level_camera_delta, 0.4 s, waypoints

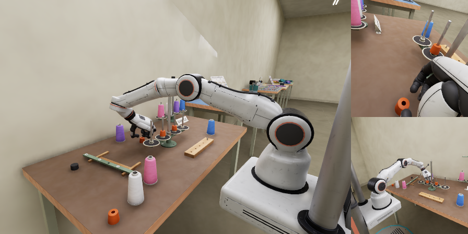R -192 421 1030, -11 94 32, 94 0 33, 24, tips 24 35 155, 24 98 157, 9 62 105, -14 57 94, -31 56 85. Base. Camera 458, 1 27 96, 100 -3 0

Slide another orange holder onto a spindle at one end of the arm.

R495530510500500500501t500500500i500500500m500500500r500501500l500500500 B500500500
